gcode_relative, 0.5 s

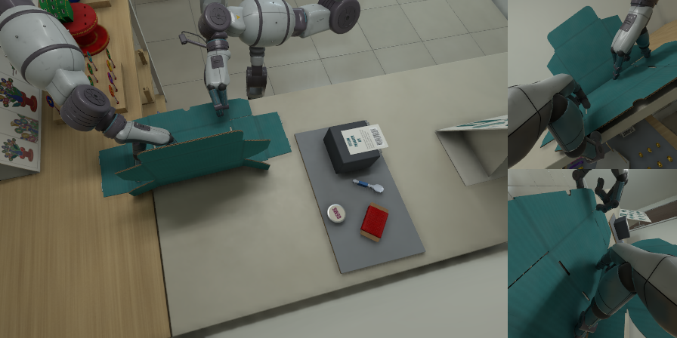R 700 -160 837, 52 18 -84, -33 95 0, 86, tips 22 -14 152, 22 131 152, 9 55 93. L 489 -21 838, 41 9 -91, -88 -20 -42, 36, tips 23 -19 139, 24 -95 139, 8 -54 93. Base. Camera 1036 75 1633, -40 2 -92, -4 100 4

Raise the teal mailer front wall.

T1 G91 G1 X0.0 Y0.0 Z0.0 A0.0 B0.0 C0.0 S71.0
T2 G91 G1 X16.0 Y-1.4 Z10.9 A-0.8 B4.6 C-0.2 S31.8
T2 M100 (thumb) 0.4 -1.9 -0.1
